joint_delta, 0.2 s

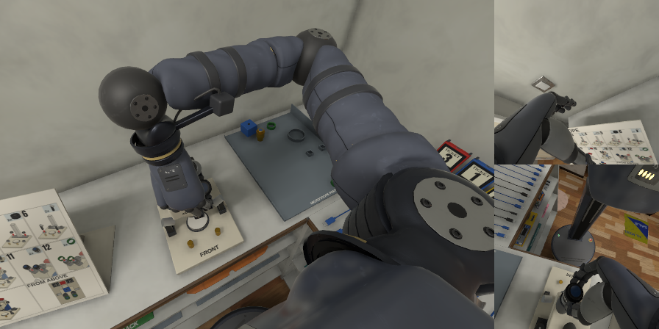R joints 92 36 -83 125 107 -100 -60, 355 -139 271, 37 -35 -86, -79 36 -49, 28, tips 15 24 124, 24 67 125, 7 67 125, -10 43 56, -22 42 51. L joints 103 47 -70 104 75 -96 54, 550 200 443, 0 0 -100, -100 0 0, 96, tips 15 12 123, 21 -106 124, 4 -106 125, -13 -107 122, -28 -104 102. Torso joints 739. Base. Head -40 50. Camera 108 -49 645, 49 -41 -77, -64 -76 0

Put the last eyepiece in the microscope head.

R500502501501501499499485t502528491i498488497m499487495r500499500l500500500 E500499
